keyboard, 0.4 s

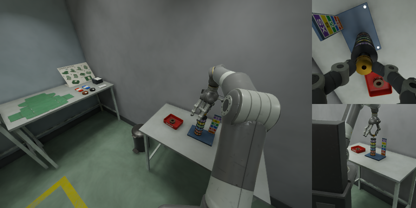R 351 494 610, -1 100 -1, -84 -1 -54, 24, tips 0 -25 175, 30 106 172, 0 23 177, -30 95 176. Base. Camera 1544, 0 57 82, 100 0 0

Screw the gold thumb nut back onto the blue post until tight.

> f11 q1 x15
